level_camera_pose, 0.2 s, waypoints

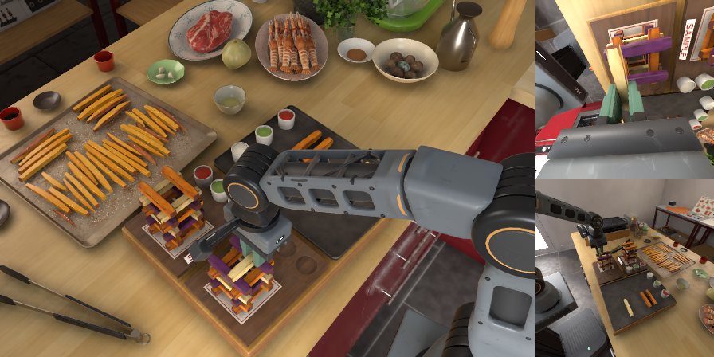R -20 732 440, 0 100 -1, -72 0 70, 14. Camera 930, 0 78 63, 100 1 0
R495683360500600499428500570014

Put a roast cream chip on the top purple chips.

R495685360500600499428500570012
